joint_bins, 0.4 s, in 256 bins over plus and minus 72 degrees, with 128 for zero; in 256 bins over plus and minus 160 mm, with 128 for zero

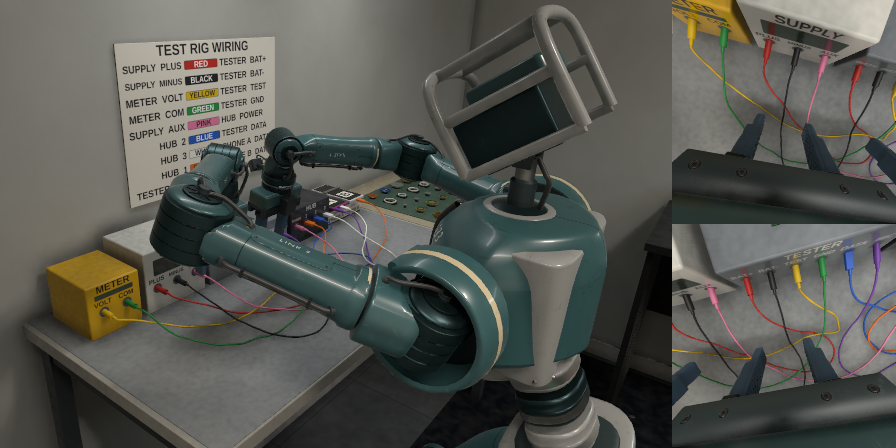R joints 99 12 -86 75 -93 93 -117, 541 -19 130, 18 0 -98, 0 -100 0, 50. L joints 113 30 -106 87 -78 80 -125, 541 136 131, 19 -1 -98, 1 -100 1, 50. Torso joints 267. Base. Camera -198 774 611, 54 -75 -38, -80 -60 4

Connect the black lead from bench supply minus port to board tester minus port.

130 132 130 140 130 131 137 116 132 133 130 140 129 130 135 116 128 128 128 128
